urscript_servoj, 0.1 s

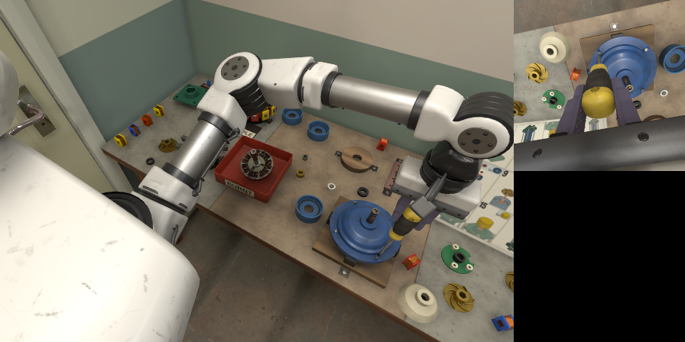R joints -5 111 78 96 67 99 82, 573 -359 1032, -1 1 -100, -4 100 1, 30. Torso joints 573. Base. Camera 199 -266 1499, 54 34 -77, 53 -85 -1
servoj([-0.0877, 1.9343, 1.3645, 1.6842, 1.1699, 1.7264, 1.4393])
rq_move(186)
set_torso([0.573])
set_base([0.000, 0.000, 0.0000])

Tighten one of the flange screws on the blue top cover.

servoj([-0.1013, 1.9777, 1.3993, 1.6894, 1.1358, 1.6854, 0.9337])
rq_move(208)
set_base([0.000, 0.000, 0.0001])
